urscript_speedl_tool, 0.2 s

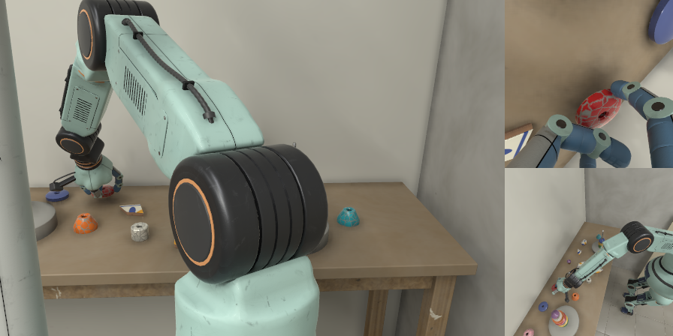R -384 484 1036, -9 83 56, -14 -57 81, 54, tips 0 29 102, 33 16 152, -34 18 152. Base. Camera 514, 0 37 93, 100 -1 0

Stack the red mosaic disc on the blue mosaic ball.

speedl(in_tool([-0.185, 0.031, -0.176, 0.19, -0.35, 0.50]), a=5)
rq_move(185)
set_thumb([0.000, 0.000, 0.000])
set_index([0.000, 0.000, 0.000])
set_middle([0.000, 0.000, 0.000])
set_base([0.000, 0.000, 0.00])
